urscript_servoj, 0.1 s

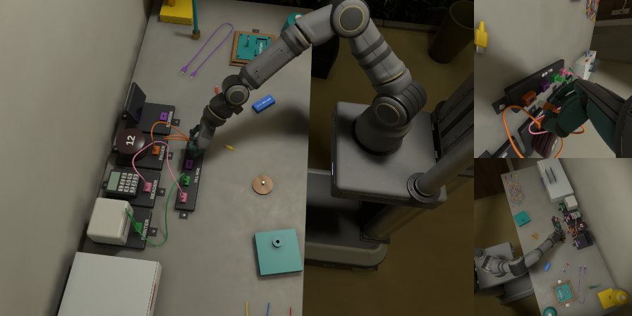R joints 37 47 53 101 -13 11 -106, 595 110 69, 70 -12 -71, -3 98 -20, 5, tips 16 27 90, 16 50 91, 5 38 52. Torso joints 542. Base. Camera 437 622 1047, 2 -44 -90, -99 -12 4
servoj([0.6544, 0.8275, 0.9329, 1.7607, -0.2249, 0.1949, -1.8528])
rq_move(239)
set_thumb([0.016, 0.027, 0.090])
set_index([0.016, 0.050, 0.091])
set_middle([0.005, 0.038, 0.052])
set_torso([0.542])
set_base([0.000, 0.000, 0.0000])

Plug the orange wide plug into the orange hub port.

servoj([0.6136, 0.8489, 0.9027, 1.7121, -0.2501, 0.2626, -1.8716])
rq_move(255)
set_thumb([0.016, 0.035, 0.087])
set_index([0.017, 0.041, 0.086])
